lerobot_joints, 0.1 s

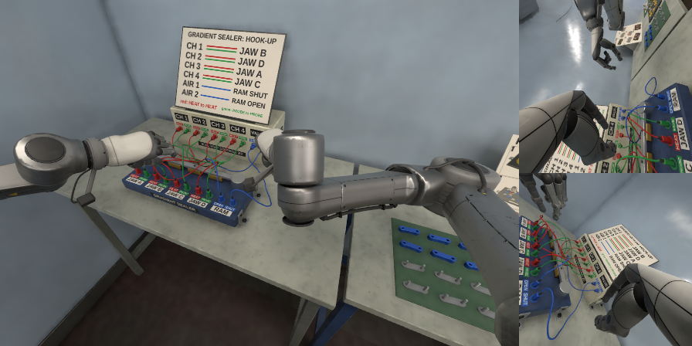R joints 67 38 -66 137 20 -103 71, 570 -27 234, 39 -11 -91, 88 35 33, 14, tips 15 29 135, 16 72 136, 7 47 80, -11 43 71. L joints 48 90 -62 118 -42 4 88, 601 256 233, 70 -12 -71, -21 91 -37, 14, tips 15 -29 134, 16 -73 135, 7 -46 80, -11 -43 71. Torso joints 740. Base. Head 0 41. Camera 139 2 586, 75 0 -66, 0 -100 0
{"right_j1.pos": 66.9, "right_j2.pos": 38.4, "right_j3.pos": -66.1, "right_j4.pos": 136.6, "right_j5.pos": 20.2, "right_j6.pos": -103.1, "right_j7.pos": 70.7, "right_grip.pos": 14, "right_thumb_x.pos": 15.0, "right_thumb_y.pos": 29.2, "right_thumb_z.pos": 134.5, "right_index_x.pos": 16.4, "right_index_y.pos": 72.2, "right_index_z.pos": 135.6, "right_middle_x.pos": 7.0, "right_middle_y.pos": 47.2, "right_middle_z.pos": 80.1, "right_ring_x.pos": -10.8, "right_ring_y.pos": 43.1, "right_ring_z.pos": 71.0, "left_j1.pos": 47.6, "left_j2.pos": 90.5, "left_j3.pos": -62.3, "left_j4.pos": 118.3, "left_j5.pos": -42.0, "left_j6.pos": 3.7, "left_j7.pos": 87.6, "left_grip.pos": 14, "left_thumb_x.pos": 15.0, "left_thumb_y.pos": -29.1, "left_thumb_z.pos": 134.0, "left_index_x.pos": 16.4, "left_index_y.pos": -72.9, "left_index_z.pos": 135.2, "left_middle_x.pos": 7.1, "left_middle_y.pos": -46.4, "left_middle_z.pos": 79.9, "left_ring_x.pos": -10.7, "left_ring_y.pos": -43.5, "left_ring_z.pos": 71.0, "t1.pos": 740.2, "forward.pos": 0.0, "left.pos": 0.0, "turn_left.pos": 0.0, "pan.pos": -0.1, "tilt.pos": 41.3}

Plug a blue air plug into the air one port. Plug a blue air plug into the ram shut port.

{"done": true}
